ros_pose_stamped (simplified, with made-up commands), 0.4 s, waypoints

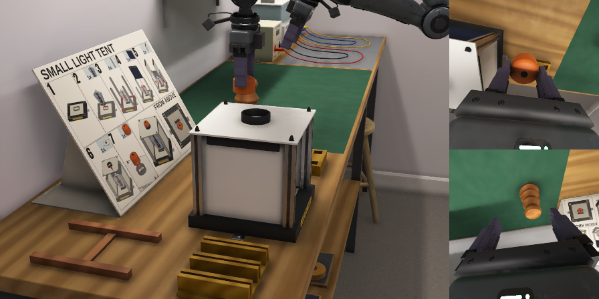R 366 -233 268, 37 1 -93, 0 100 1, 94. L 402 143 244, 0 0 -100, -1 -100 0, 50. Base. Camera 35 1489 606, 28 -89 -36, -96 -29 -1
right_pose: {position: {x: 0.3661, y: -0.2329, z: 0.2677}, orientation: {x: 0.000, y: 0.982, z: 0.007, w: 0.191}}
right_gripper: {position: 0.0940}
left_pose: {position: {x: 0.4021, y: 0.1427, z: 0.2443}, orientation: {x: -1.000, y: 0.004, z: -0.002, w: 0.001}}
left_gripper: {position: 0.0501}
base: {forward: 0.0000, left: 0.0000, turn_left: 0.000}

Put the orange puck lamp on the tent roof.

right_pose: {position: {x: 0.3663, y: -0.2330, z: 0.2675}, orientation: {x: 0.000, y: 0.982, z: 0.006, w: 0.191}}
left_pose: {position: {x: 0.3443, y: 0.2777, z: 0.2760}, orientation: {x: -1.000, y: 0.004, z: 0.000, w: 0.002}}
left_gripper: {position: 0.0401}
